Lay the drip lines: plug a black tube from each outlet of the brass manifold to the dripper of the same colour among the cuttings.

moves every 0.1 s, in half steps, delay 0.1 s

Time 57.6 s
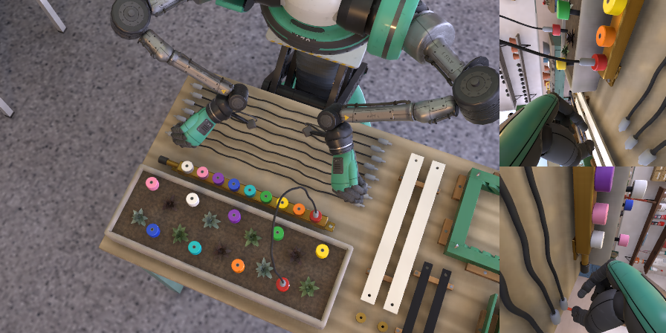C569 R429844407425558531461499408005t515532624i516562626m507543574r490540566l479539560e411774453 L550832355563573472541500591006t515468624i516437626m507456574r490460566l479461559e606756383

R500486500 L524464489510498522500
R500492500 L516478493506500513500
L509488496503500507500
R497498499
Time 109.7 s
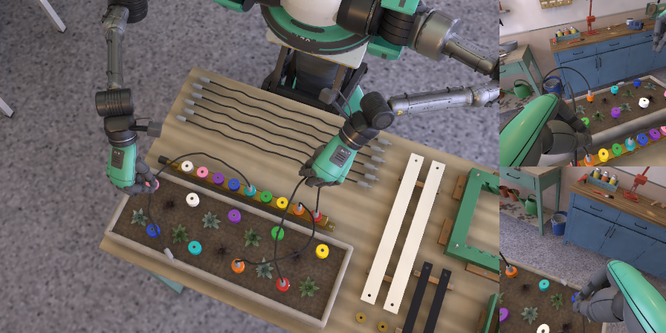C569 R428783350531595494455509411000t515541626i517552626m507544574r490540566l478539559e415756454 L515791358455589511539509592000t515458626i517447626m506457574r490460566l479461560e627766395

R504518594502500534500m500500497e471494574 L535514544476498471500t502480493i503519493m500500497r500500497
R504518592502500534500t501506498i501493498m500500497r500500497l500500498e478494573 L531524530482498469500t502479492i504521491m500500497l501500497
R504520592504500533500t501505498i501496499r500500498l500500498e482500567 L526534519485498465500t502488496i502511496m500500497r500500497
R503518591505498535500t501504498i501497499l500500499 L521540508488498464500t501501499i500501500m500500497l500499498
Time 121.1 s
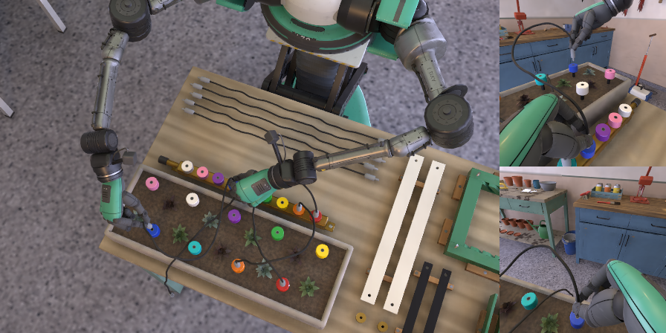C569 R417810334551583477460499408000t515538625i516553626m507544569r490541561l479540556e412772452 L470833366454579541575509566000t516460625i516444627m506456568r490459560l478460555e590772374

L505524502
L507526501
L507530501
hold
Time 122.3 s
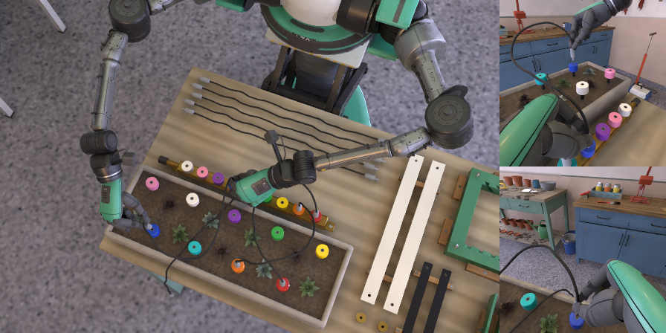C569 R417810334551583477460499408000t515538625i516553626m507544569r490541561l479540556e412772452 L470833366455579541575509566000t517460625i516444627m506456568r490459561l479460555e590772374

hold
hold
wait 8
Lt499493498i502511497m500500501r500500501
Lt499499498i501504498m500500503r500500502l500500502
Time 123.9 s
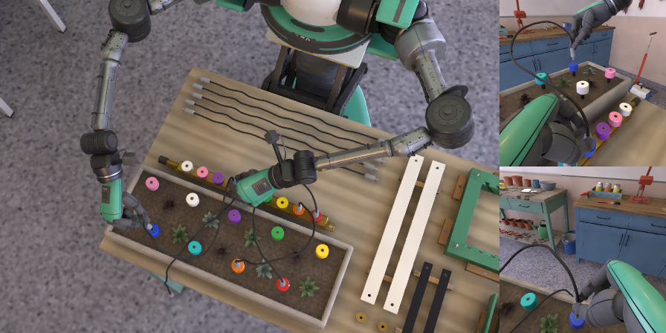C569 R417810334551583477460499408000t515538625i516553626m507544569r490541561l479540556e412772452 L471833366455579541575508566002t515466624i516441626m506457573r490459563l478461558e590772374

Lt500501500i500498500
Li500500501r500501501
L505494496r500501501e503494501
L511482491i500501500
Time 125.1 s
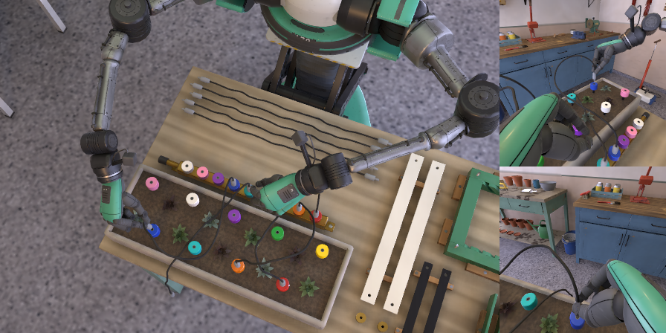C569 R417810334551583477460499408000t515538625i516553626m507544569r490541561l479540556e412772452 L487805352453579539573509568000t515461625i516446626m506457575r490460566l478461559e605769379

L487428462496484502500t500494500i501506498
L454434461494482501500t500493499
L433442462494482501500t500494499i500503499
L422450462494482501500t501492497i501508498m500500499e425454489
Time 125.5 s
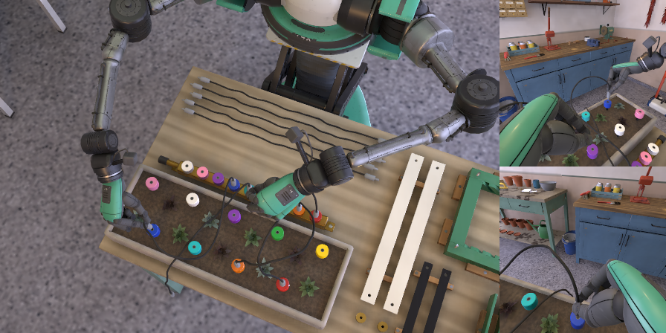C569 R417810334551583477460499408000t515538625i516553626m507544569r490541561l479540556e412772452 L482789343448580531564512576000t515458626i517447626m506457575r490460566l478461559e602762379

L416464458495482502500t501487495i502515495m500500497r500500497l501499498e415458492
L413480456495482502500t502480492i504522491m500500497l501499497
L408494455495480502500m500500497r500500497
L405500454494480501500m500500497r500500497l501500498
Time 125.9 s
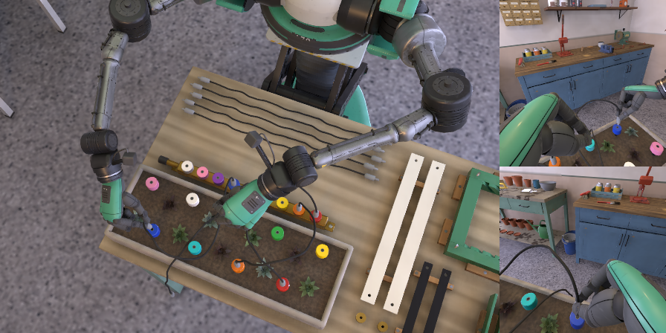C569 R417810334551583477460499408000t515538625i516553626m507544569r490541561l479540556e412772452 L464783333444580521554515583000t514459625i517450625m506456572r490460563l479460557e584755377

L408502455492480501500t501499499i500499500m500500497r500499498l500499498
L413502457493482503500i500498500m500500499r500500501l500500501
L430502465495486502500t501497498i501501499m500500502r500500503
L453502477496490502500t501494498i501505499m500500502r500500502
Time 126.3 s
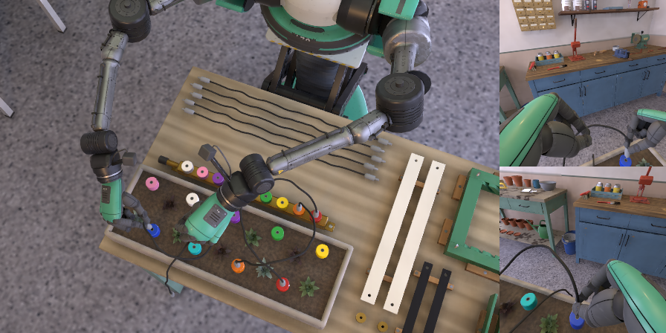C569 R417810334551583477460499408000t515538625i516552626m507544569r490541561l479540556e412772452 L445783323442581511543519588000t514459625i517447626m506456569r490459562l479460556e561755378

L475502487496492502500m500499500r500500499l500500499
L491500495498496501500m500500498
Rt500510497 Lr500499498
L500500500
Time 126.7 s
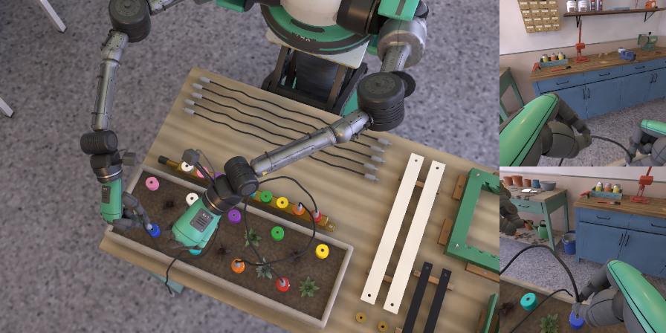C569 R417810334551583477460499408000t515538625i516552626m507544569r490541561l479540556e412772452 L440783320441580507539521590000t514459625i517448626m506456569r490459562l479460556e552756380

Lt501495498
hold
hold
hold
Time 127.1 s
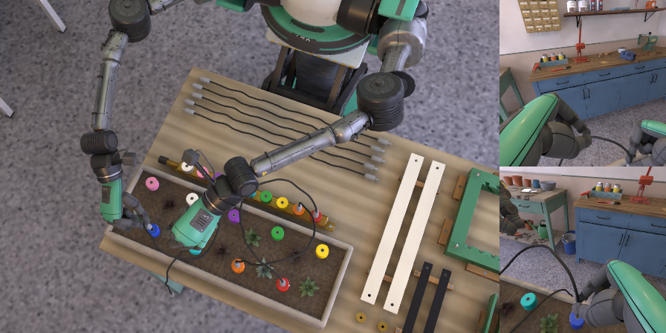C569 R417810334551583477460499408000t515538625i516552626m507544569r490541561l479540556e412772452 L440783320441580507539521590000t514459624i517448626m506456569r490459561l479460556e552756380

Lm500500499
Lt501495498i501504498
Lt501496498l500500499
R503504503499500498500
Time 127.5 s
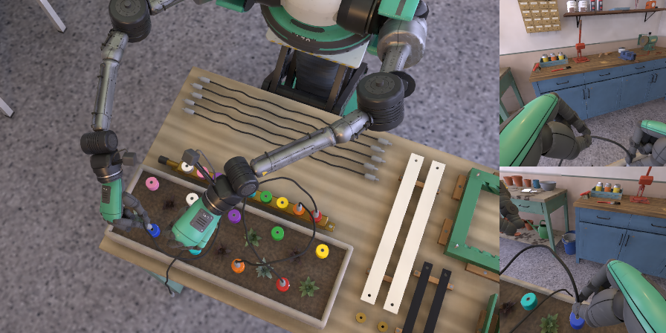C569 R417810334551583477460499408000t515538625i516552626m507544569r490541561l479540556e412772452 L440783320441580507539521590000t514459624i517448626m506456568r490459561l479460556e552756380

R508510503498500496500
R505512502 Lt500496499i500503499
R497512499
R495510498
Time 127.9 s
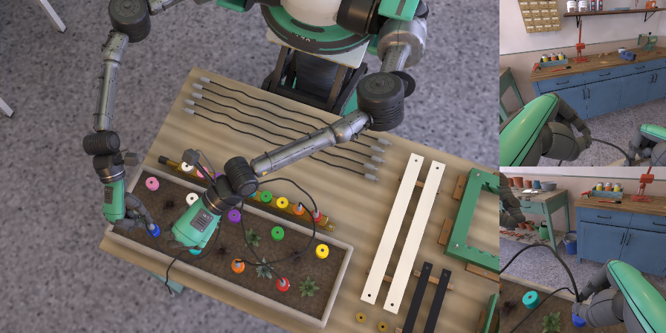C569 R418813334553582476460499408000t516538625i516552626m507544569r490541561l479540556e412773452 L440783320441580507539521590000t514459624i517448625m506456568r490458561l478460555e552756380

R495510498m500500499r500501499l500501499
R498512501m500500498r500501498l500501498
R502516504m500500497
R502526505498500501500l500500498
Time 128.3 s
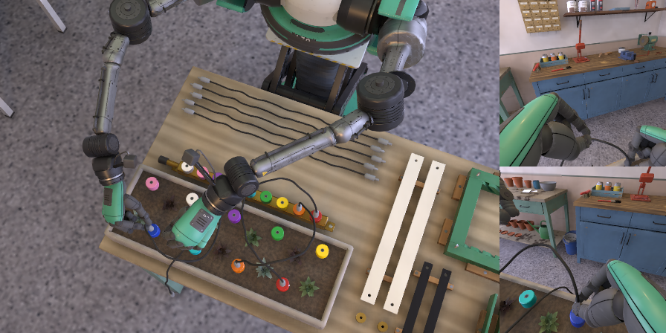C569 R417815334553581476460499408000t516538625i516552626m507544567r490542559l478541554e412775452 L440783320441580507539521590000t514459624i517448625m506456568r490458561l478460555e552756380

R502536505 Li501503499
R499534503l501500500
R499532503503500501500m500500501r500500501
Rm500500502l501500501
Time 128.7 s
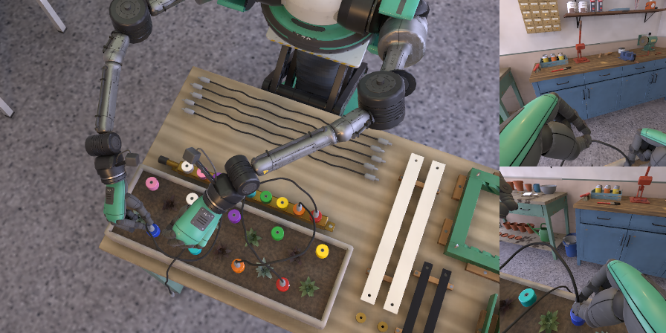C569 R417816334553581473460496409000t516538625i516552626m507544566r490542559l479541553e411776453 L440782321441580507539521590000t514459624i518448625m506456568r490458561l478460555e552756380

Rl500500501
Rm500500502r500500501l500500501
R501538502
R498546501l500500501
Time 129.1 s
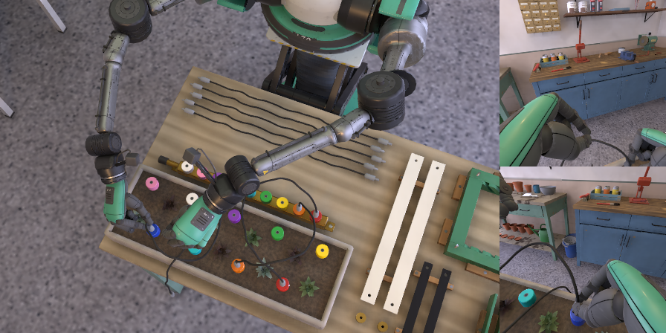C569 R417816334553581473459496409000t516538625i516552626m507544568r490542560l479540554e411776453 L440783321441580507539521590000t514459624i518447625m506456568r490458561l478460555e552757380

R499552503505498502500
R500548500
R501550502
hold
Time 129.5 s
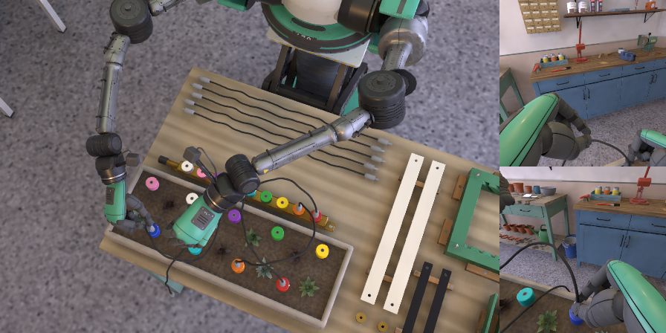C569 R417817334553580472459495409000t516537625i517552626m507544568r490542560l478540555e411778453 L440782321441580507539521590000t514459624i518447625m506456568r490458561l478460555e552756380

R500528500
R500504500e502484499
R500500500 Le499494503
R501500502
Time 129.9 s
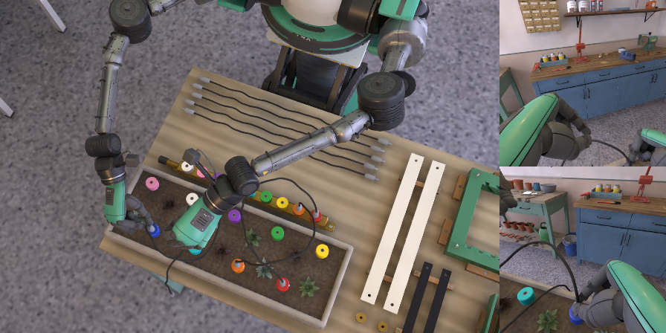C569 R417817334552581474460497408000t516537625i516552626m507544568r490542560l478540555e411776453 L440783320441580507539521590000t514459624i518447625m506456568r490458561l478460555e552757380

Rr500499501
hold
R500502500
hold
hold
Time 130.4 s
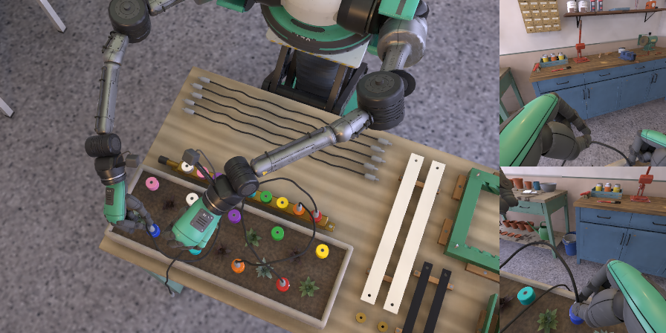C569 R417817334552581475460497408000t516537625i516552626m507544568r490541561l478540555e411775453 L440783320441580507539521590000t514459624i518447625m506456568r490458561l478460555e552756380

hold
Rt500510497i502491497
Rt500505498i501496499m500500502r500500501l500500501
Rt499499499i499504500m500500504r500500502l500500502
Rt499495499i498510500m500500505
Ri499510499r500500502l500500502 Lt500497498
Ri499508498r500500502
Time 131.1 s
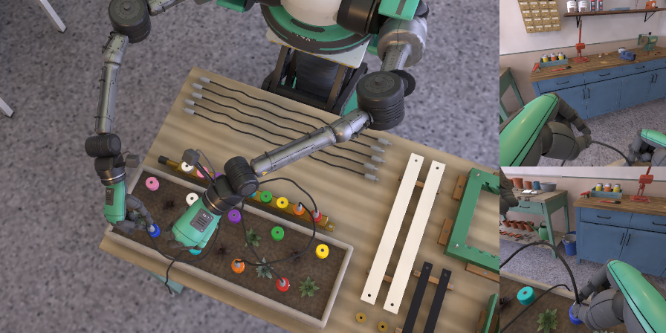C569 R417817334552582475460497408000t516535624i516556627m507543572r490541563l478540557e411775453 L440783320441580507539521590000t514459624i518447625m506456568r490458561l478460555e552756380

Ri500503499
Rr500499502l501499502
R498494501 L502498499
R493484503 L504496500
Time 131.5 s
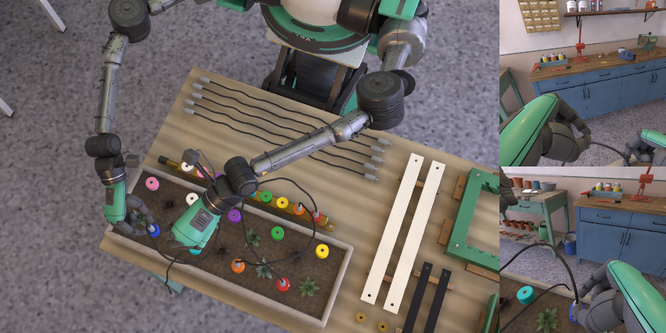C569 R417817335552582475460497408006t515532624i516562625m507544574r491540565l478540558e411775453 L440783320441580507539521590000t514459623i518448625m506456568r490458561l478460555e552756380

R486470508 L511494500
R478454514499498503500 L517488499
R479444518500494509500 L523482498
R493448518500488515500 L526478499
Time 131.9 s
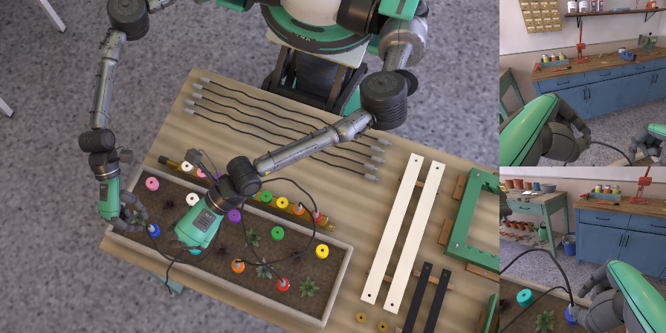C569 R414811336552582475461497408006t515532624i516562625m507544574r491540566l479539560e410773455 L442781320441580507539521590000t514459623i518448625m506456568r490458561l478460555e554755380

R512460517500482520500 L528478499
R524472514500478524500 L528478499
R527476512499478527500 L527482497
R530476513499476527500 L529486496
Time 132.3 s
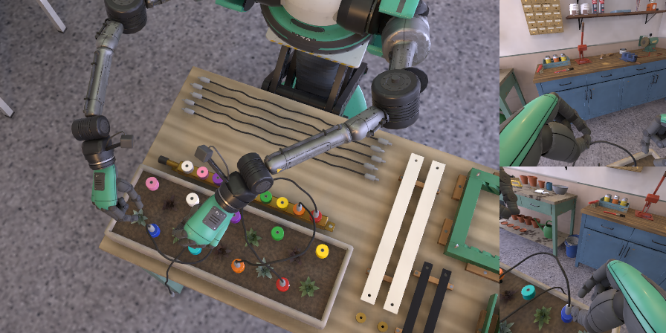C569 R415803340542589480473491404006t515532624i516562625m507544574r491540566l479539560e410769457 L447777320441580507539521590000t514459623i518448625m506456568r490458561l478460555e560753379

R530480513499476527500 L531488497t501496499e530490500
R531486506499476527500 L534492498e533488501
R530494498499476527500 L534496498
R532500488499476527500e514482483 L533498496
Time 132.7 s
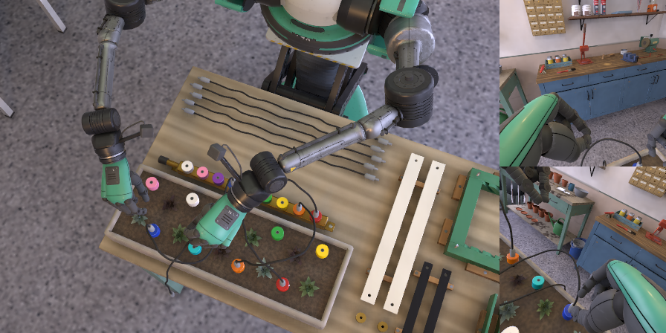C569 R421799342526595485492487401006t515532624i516562625m507544574r491540566l479539560e410766457 L454774319441580507539521590000t514459623i518448625m506456568r490458561l478460555e566751379

R531506482499478527500e517484479 L535498495
R530508480497478528500 L535500495
R531510482499476527500 L533498496
R531510482499476527500 L532498499
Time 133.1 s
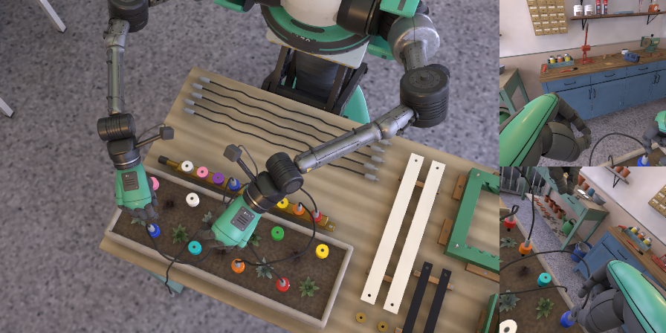C569 R426800339508599487512486402006t515532624i516562625m507544574r491540566l479539560e413763452 L462774318441580507539521590000t514459623i518448625m506456568r490458561l478460555e573750378

R531510482499478527500 L534498498
R529510483497478528500 L535496495
R528516479497476528500 L533496496
R526532471499478527500 L534498498
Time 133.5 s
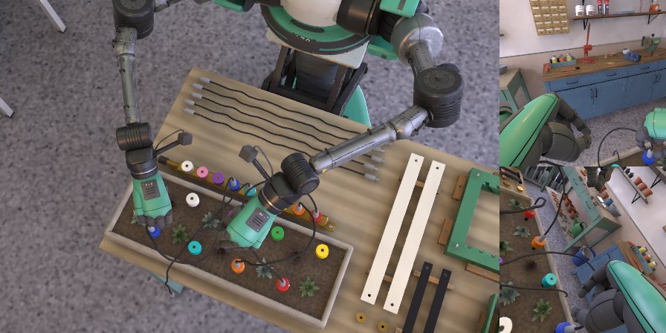C569 R432802335490598486532489406006t515532624i516562625m507544574r491540566l479539560e417763447 L469774317441580507539521590000t514459623i518448625m506456568r490458561l478460555e580751378

R521548462498480525500 L533498496e531498506
R516564456499480522500 L531498497t500497499
R509566457498482521500 L527498497
R505552467498488516500 L521500497
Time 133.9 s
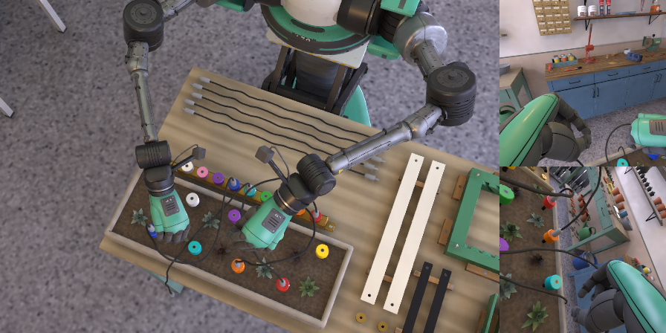C569 R436812327474595482548496412006t515532624i516562625m507544574r491540566l479539560e424766439 L476773317441580507539521590000t514459623i518448625m506456568r490458561l478460555e586751379

R503530481500494509500 L513498499
R501512493499498503500 L505498502
R502502499
hold
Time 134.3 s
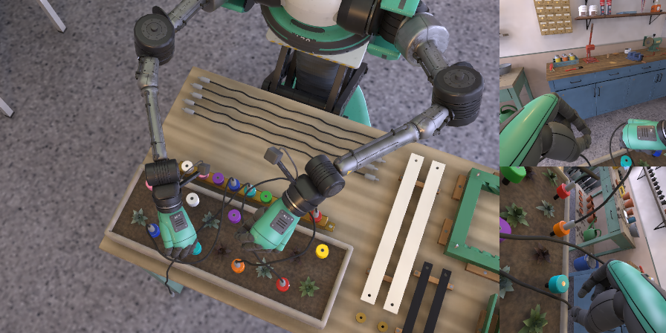C569 R437820322468593480553500415006t515532624i516562625m507544574r491540566l479539560e428771434 L479773316441580507539521590000t514459623i518448625m506456568r490458561l478460555e589752379

hold
R497516499e502502499
R497534497500498500500e503510497
R498540496
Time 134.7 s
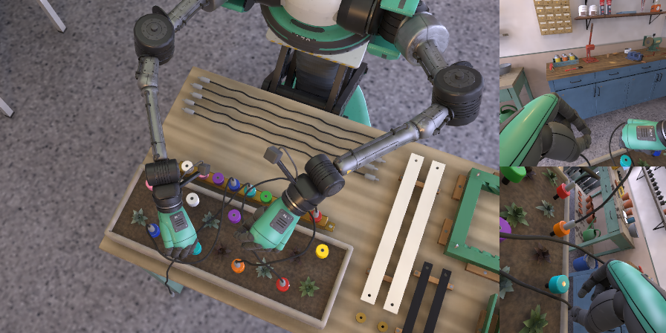C569 R437821322468592480553500415006t515532624i516562625m507544574r491540566l479539560e428771434 L479773316441580507539520590000t514459623i518448625m506456568r490458561l478460555e589752379

R498540496
R499530498
R500522500
R501510502
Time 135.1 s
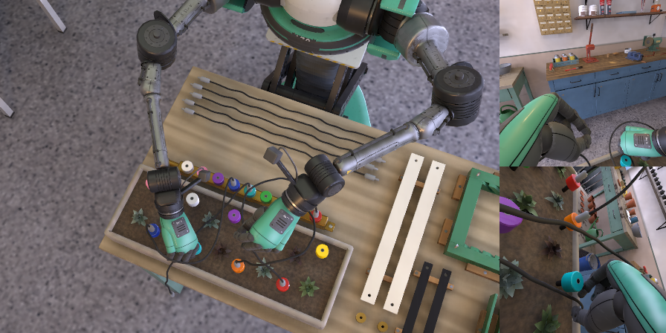C569 R436830321468593479554500416006t515532624i516562625m507544574r491540566l479539560e429775433 L479774316441580507539520590000t514459623i518448625m506456568r490458561l478460555e589752379

hold
hold
Rt500502500
R500498500t500504500i500497500
hold
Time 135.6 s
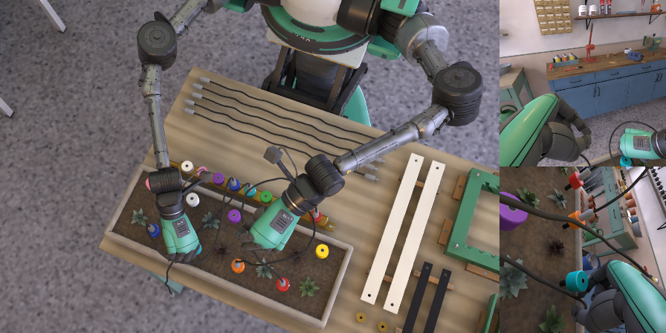C569 R436831321468592479554500416005t515533624i516562625m507544574r491540566l479539560e429776433 L479773316441580507539520590000t514459623i518448625m506456568r490458561l478460555e589752379

Rt500504500
Rt500503500i500497500
Rt499503500
Rt499503500i500497500
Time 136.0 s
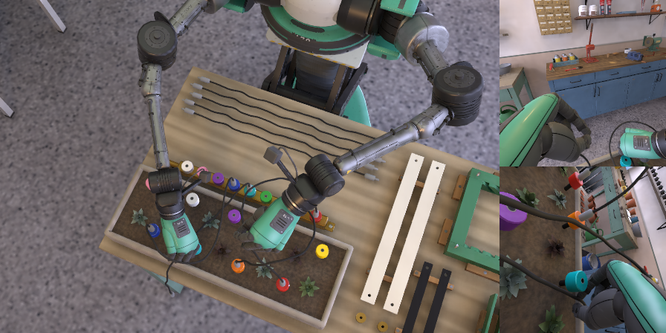C569 R436831321468592479554500416000t515538624i516558625m507544574r491540566l479539560e429776433 L479773316441580507539520590000t514459623i518448625m506456568r490458561l478460555e589752379

Rt500504500i501497500
Rt500504500i500496500
Rt500504500
Rt500506500i501494500
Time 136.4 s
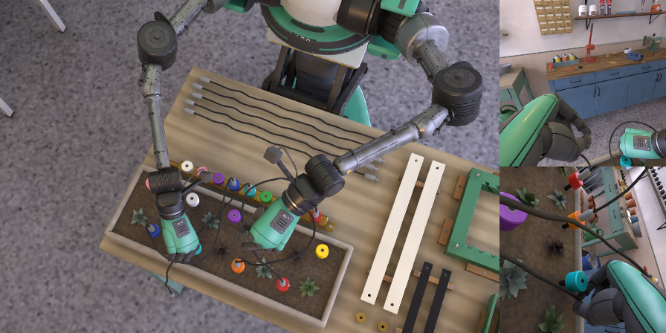C569 R436831321468592479554500416000t515540625i516557626m507544574r491540566l479539560e429776433 L479773316441580507539520590000t514459623i518448625m506456568r490458561l478460555e589752379

Ri501493499
Rt500507499i501492498
Rt500505498i501494498
Rt501511496i502487496m500500499r499501499l500500499
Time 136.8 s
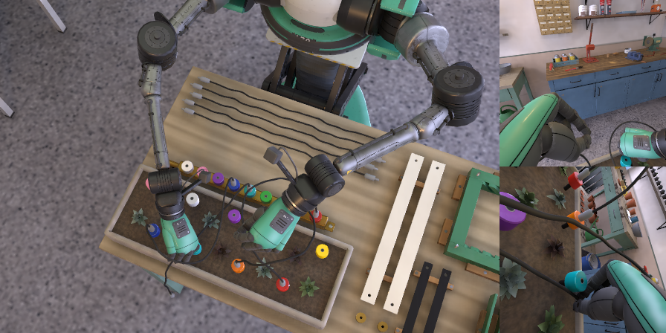C569 R436831321468593479554500416000t515541626i516556627m507544574r491540566l479539560e429776432 L479774316441580507539520590000t514459623i518448625m506456568r490458561l478460555e589752379

Rt501515495i503482494m500500497r500500497l500500497
Rt501518494i503481493r500500497
Rm500500497r500500497l501500497
Rm500500497r500500497l501501498
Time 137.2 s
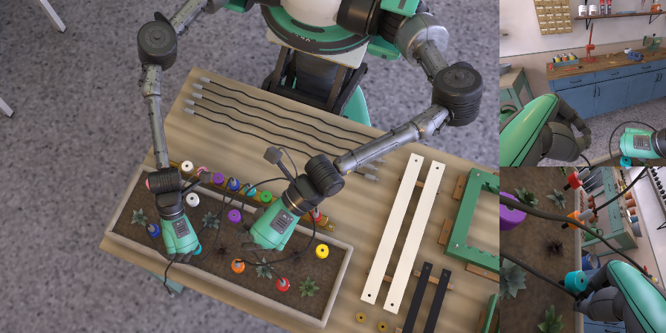C569 R436831321468593479554500416000t515542626i516554626m507544571r490540563l479539557e429776433 L479774316441580507539520590000t514459623i518448625m506456568r490458561l478460555e589752379

Rm500500497r500500497l501501498
Rm500500497r500500497l500500498
Rm500500497r500500497l500500498
R501494502m500500497l500500498
R499484503m500500497r500501498l500501498
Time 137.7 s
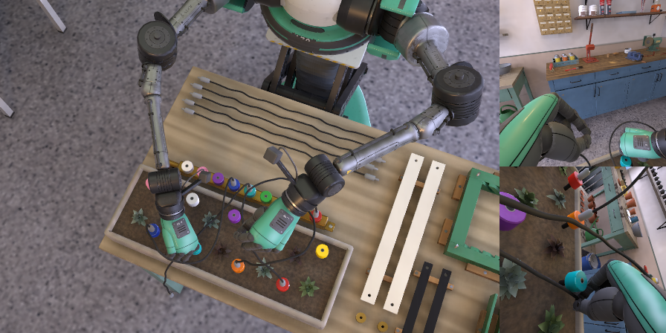C569 R436831321468593479554500416000t515542626i516554626m507544567r491540559l479540554e429776433 L479774316441580507539520590000t514459623i518448625m506456568r490458561l478460555e589752379

R500466504
R499452507498500501500t501516495i503484495m500501498l500501499
R500438509496500502500t500511496i502488496r499501499l500501499
R503430512497500503500t500510497i502489497m500501500r499502500e491458515
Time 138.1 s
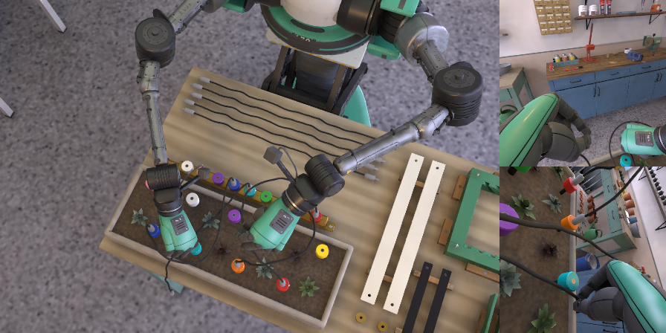C569 R436825322468592479554499416000t515542626i516554626m507544564r491541557l479541552e428773434 L479773316441580507539520590000t514459623i518448625m506456568r490458561l478460555e589752379

R507424516497500508500m500500502l500500501
R513422520494502511500r500501501
R518424525492500512500r500500501
R520426526490500513500t500513496i501489496
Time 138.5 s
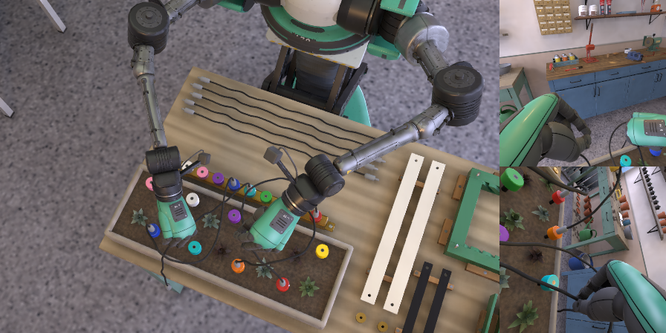C569 R438809325463590476554500416000t516541626i517553626m507545565r490542558l478542552e425763438 L479774316441580507539520590000t514459623i518448625m506456568r490458561l478460555e589752379

R525432531491500515500t500514496i501487496r500500499e494450527
R526438534490500517500t500515495i502486495m500500499l500500499e494452531
R530444539488500518500t501517494i503485494m500500498r500501498e495454533
R533452540488500518500t501519494i503484494
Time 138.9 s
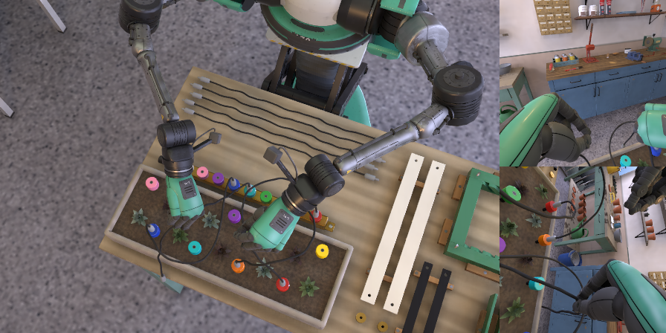C569 R442794331453583469554499416000t515540626i516553626m507545565r490542557l478542552e423753445 L479773316441580507539521590000t514459623i518448625m506456568r490458561l478460555e589751379

R535450539488500518500i503483493
R534454542489500520500
R534458542488500518500t499519493
R535464544489500516500
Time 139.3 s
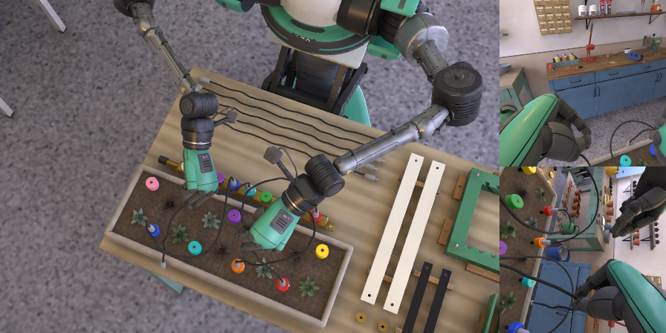C569 R449783340442572462554499416000t518542626i522555627m507545563r490543556l478542551e422745451 L479773316441580507539520590000t514459623i518448625m506456568r490458561l478460555e589752379

R535470544491502515500e504470524
R535472544491502515500e511468519
R533476540493500514500
R527482536494500511500
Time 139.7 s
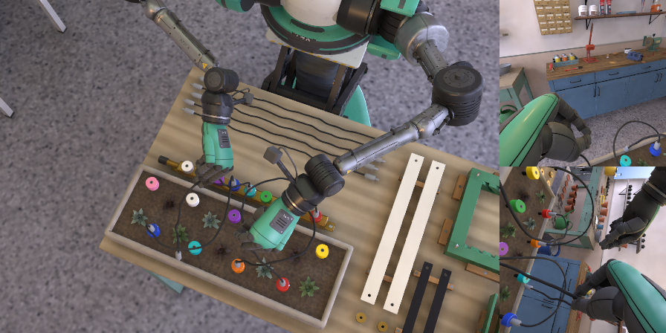C569 R456776349434562457554499416000t519542626i523554627m507545563r490543556l478542551e423739456 L479773316441580507539520590000t514459623i518448625m506456568r490458561l478460555e589752379

R518486525496500506500t498516495i496483494l500500499
R511490515498500505500t497515495i495485494
Rt498513496i497486495
R503498503t501511497i501488496l501500501
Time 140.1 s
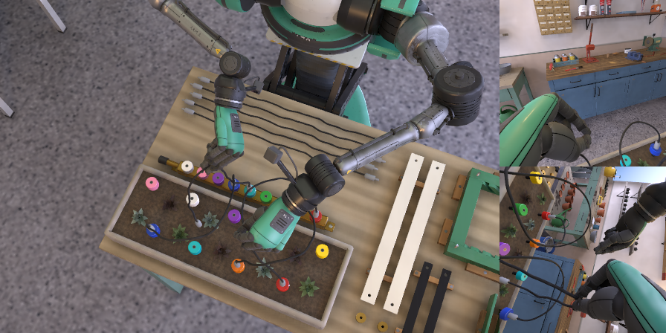C569 R461773355430556455554499416000t515542626i517556627m507545563r490543556l478542551e424737458 L479774317441580507539520590000t514459623i518448625m506456568r490458561l478460555e589752379

Ri502487496m500500501r500500501
Rm500500502r500499502l501499502
hold
Rm500500502
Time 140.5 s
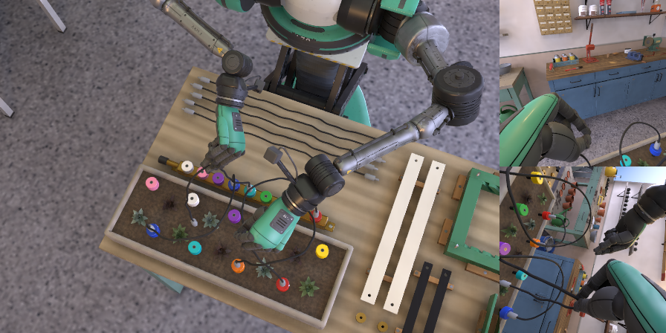C569 R461773355430555455554500416000t514542626i516556627m507545564r490543557l478541552e424736458 L479773316441580507539520590000t514459623i518448625m506456568r490458561l478460555e589752379

hold
hold
hold
hold
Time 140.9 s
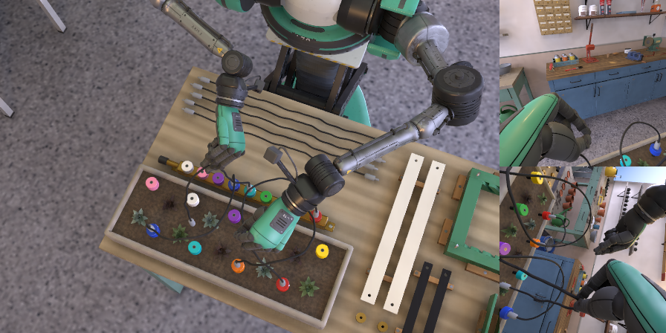C569 R461773355430555455554500416000t514541626i516556627m507545566r490542558l478541553e424736458 L479773316441580507539520590000t514459623i518448625m506456568r490458561l478460555e589752379

hold
Rr500500501
hold
hold
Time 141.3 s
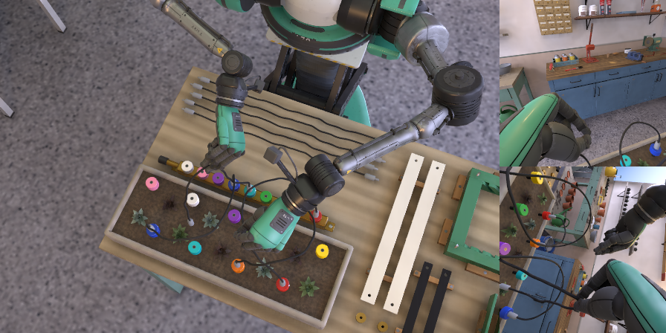C569 R461773355430555455554500416000t514541626i516556627m507545566r490542558l478541553e424736458 L479773316441580507539520590000t514459623i518448625m506456568r490458561l478460555e589752379

hold
hold
L496500502501504502500
L489502505503510503500t500501500i500499501m500500501l501500501
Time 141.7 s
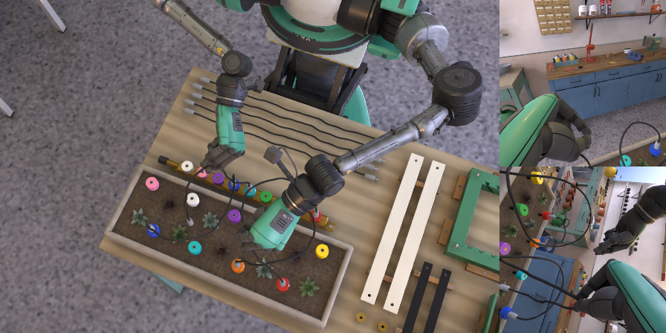C569 R461773355430555455554500416000t514541626i516556627m507545566r490542559l478541553e424736458 L479773316441580507539520590000t514459623i518448625m506456568r490458561l478460555e589752379

L481508511506518504500t500509500i499491501m500500504r500501503l500500502
L473510514509526505500t500514500i499486500m500500506r500501505
L470512516510530507500t500512501i498488500r500502503l500500502
L466512517512532508500i498493500r499500502l500500502
